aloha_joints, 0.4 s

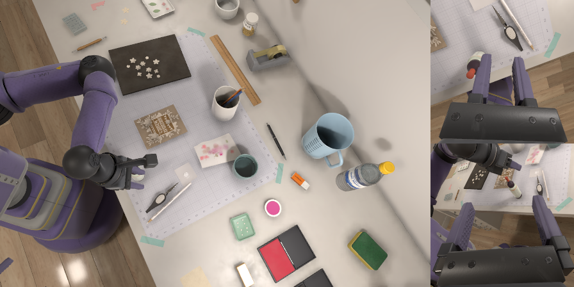R joints 51 47 7 126 -69 79 14, 329 -116 1075, 32 91 -26, 84 -40 -37, 68. L joints 100 41 -77 117 -111 102 88, 413 120 929, 44 13 -89, 30 -95 1, 25. Torso joints 248. Camera 560 30 1627, 0 32 -95, 95 29 10
[1.753, 0.718, -1.343, 2.034, -1.929, 1.781, 1.539, 0.36, 0.886, 0.828, 0.126, 2.196, -1.209, 1.379, 0.244, 1.00, 0.248]

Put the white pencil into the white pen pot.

[1.770, 0.374, -1.577, 1.657, -1.972, 1.777, 1.972, 0.29, 0.880, 0.828, 0.130, 2.198, -1.207, 1.379, 0.242, 1.00, 0.249]
